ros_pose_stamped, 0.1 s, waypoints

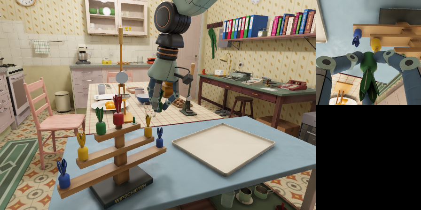R 479 227 1008, 15 8 -99, 8 99 10, 19, tips 0 -17 146, 15 9 146, -16 9 146. Base. Camera -51 395 1177, 92 -28 -29, -29 -96 2
pose: {position: {x: 0.4792, y: 0.2270, z: 1.0083}, orientation: {x: 0.041, y: 0.995, z: 0.045, w: 0.073}}
gripper: {position: 0.0190}
thumb: {thumb_x: 0.0000, thumb_y: -0.0165, thumb_z: 0.1457}
index: {index_x: 0.0149, index_y: 0.0093, index_z: 0.1458}
middle: {middle_x: -0.0162, middle_y: 0.0090, middle_z: 0.1458}
base: {forward: 0.0000, left: 0.0000, turn_left: 0.000}

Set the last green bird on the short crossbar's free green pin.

pose: {position: {x: 0.4766, y: 0.2824, z: 1.0276}, orientation: {x: -0.044, y: 0.999, z: 0.022, w: 0.021}}
gripper: {position: 0.0051}
thumb: {thumb_x: 0.0000, thumb_y: -0.0039, thumb_z: 0.1398}
index: {index_x: -0.0023, index_y: -0.0005, index_z: 0.1363}
middle: {middle_x: 0.0013, middle_y: 0.0001, middle_z: 0.1364}
base: {forward: 0.0000, left: 0.0001, turn_left: 0.000}
